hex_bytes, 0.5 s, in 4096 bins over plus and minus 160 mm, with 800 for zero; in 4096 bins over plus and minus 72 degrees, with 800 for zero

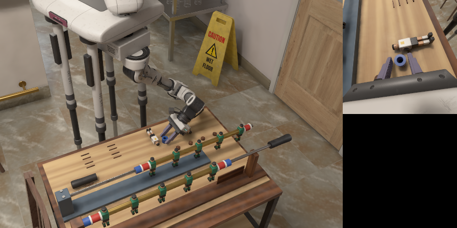R 21 1334 1274, -63 70 -34, -47 0 88, 42. Base. Camera 1371, 3 68 74, 100 -4 0

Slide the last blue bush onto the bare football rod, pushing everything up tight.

7E37FD8128027FB803FFF800800800
